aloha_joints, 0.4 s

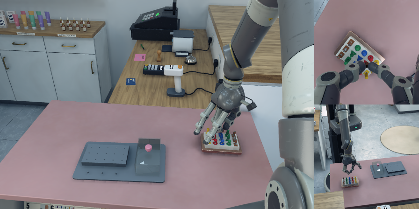R joints 19 41 2 101 -13 44 -136, 587 -171 119, 0 0 -100, -31 95 0, 4, tips 0 -15 176, 30 110 169, 0 13 178, -30 101 173. Torso joints 828. Base. Camera -74 253 697, 81 -21 -55, -24 -97 1
[0.339, 0.710, 0.032, 1.771, -0.232, 0.772, -2.376, 0.03, 0.000, -0.015, 0.176, 0.030, 0.110, 0.169, 0.000, 0.013, 0.178, -0.030, 0.101, 0.173, 0.828, 0.000, 0.000, 0.000]

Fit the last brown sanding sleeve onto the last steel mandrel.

[0.430, 0.785, 0.031, 1.678, -0.242, 0.788, -2.546, 0.00, 0.000, -0.010, 0.174, 0.030, 0.111, 0.168, 0.000, 0.006, 0.175, -0.030, 0.101, 0.173, 0.828, 0.000, 0.000, 0.000]
